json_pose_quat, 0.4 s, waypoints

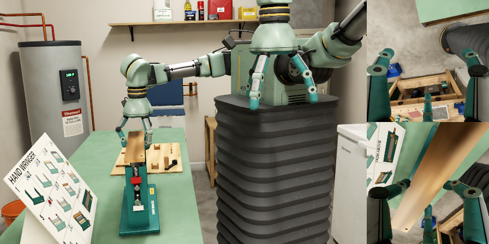R 494 -43 234, 1 -1 -100, -96 27 -1, 71, tips 0 -48 147, 35 21 146, -35 22 146. L 317 413 426, 0 0 -100, 0 -100 0, 142, tips 0 82 147, 71 -41 147, -71 -41 147. Base. Camera 747 994 539, -36 -91 -22, -93 37 -3
{"right": {"position": [0.494, -0.043, 0.234], "rotation": [0.001, -0.606, 0.796, -0.006], "gripper": 0.071, "thumb": [0.000, -0.048, 0.147], "index": [0.035, 0.021, 0.146], "middle": [-0.035, 0.022, 0.146]}, "left": {"position": [0.317, 0.413, 0.426], "rotation": [0.001, 1.000, 0.001, -0.001], "gripper": 0.142, "thumb": [0.000, 0.082, 0.147], "index": [0.071, -0.041, 0.147], "middle": [-0.071, -0.041, 0.147]}, "base": [0.000, 0.000, 0.000]}

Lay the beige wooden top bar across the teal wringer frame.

{"right": {"position": [0.493, -0.043, 0.223], "gripper": 0.056, "thumb": [0.000, -0.035, 0.145], "index": [0.033, 0.013, 0.145], "middle": [-0.033, 0.013, 0.145]}, "left": {"position": [0.317, 0.412, 0.426], "rotation": [0.001, 1.000, 0.001, 0.000]}}
